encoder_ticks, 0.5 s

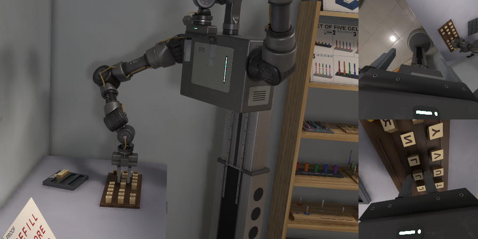R joints 51 50 -110 110 -47 -39 -94, 288 -324 786, 0 0 -100, -80 60 0, 31. L joints 153 20 -100 131 -54 51 -147, 299 105 1378, 0 0 -100, 0 -100 0, 110. Torso joints 888. Camera 1383 1297 1562, -63 -74 -24, -77 63 8
2634,2617,791,3301,1518,1608,977,31,3787,2281,913,3533,1436,2633,371,110,888

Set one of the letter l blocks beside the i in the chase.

2632,2616,792,3297,1522,1609,973,0,3787,2281,913,3533,1436,2633,370,110,888
